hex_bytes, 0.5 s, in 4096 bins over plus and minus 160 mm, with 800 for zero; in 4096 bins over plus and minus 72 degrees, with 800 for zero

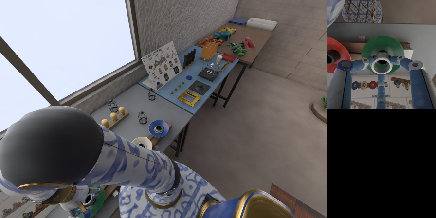R -324 664 74, -2 100 1, -92 -1 -38, 43, tips 0 -29 145, 25 16 145, -26 15 146. Base. Camera 1601, 0 76 65, 100 0 0

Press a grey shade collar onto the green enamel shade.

801807814800800800CD180080080080C7EF80A80F80B800800800800
